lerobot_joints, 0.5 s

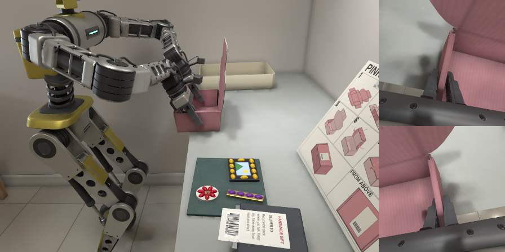R joints 76 36 -97 114 43 -77 86, 466 -107 821, 50 0 -87, 0 -100 0, 9. L joints 79 37 -101 113 44 -74 87, 469 114 819, 50 0 -87, 1 -100 0, 16. Torso joints 366. Base. Camera 511 -977 1230, -8 89 -44, 100 6 -6
{"right_j1.pos": 76.0, "right_j2.pos": 36.1, "right_j3.pos": -97.5, "right_j4.pos": 113.7, "right_j5.pos": 42.9, "right_j6.pos": -76.9, "right_j7.pos": 86.0, "right_grip.pos": 8, "left_j1.pos": 78.5, "left_j2.pos": 36.8, "left_j3.pos": -100.7, "left_j4.pos": 113.4, "left_j5.pos": 43.8, "left_j6.pos": -74.2, "left_j7.pos": 87.4, "left_grip.pos": 15, "t1.pos": 365.7, "forward.pos": 0.0, "left.pos": 0.0, "turn_left.pos": 0.0}

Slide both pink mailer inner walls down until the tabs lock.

{"right_j1.pos": 75.9, "right_j2.pos": 36.2, "right_j3.pos": -97.5, "right_j4.pos": 114.0, "right_j5.pos": 42.6, "right_j6.pos": -76.5, "right_j7.pos": 86.0, "right_grip.pos": 4, "left_j1.pos": 78.8, "left_j2.pos": 37.5, "left_j3.pos": -100.6, "left_j4.pos": 113.7, "left_j5.pos": 44.2, "left_j6.pos": -74.3, "left_j7.pos": 87.0, "left_grip.pos": 4, "t1.pos": 365.8, "forward.pos": 0.1, "left.pos": 0.0, "turn_left.pos": 0.0}
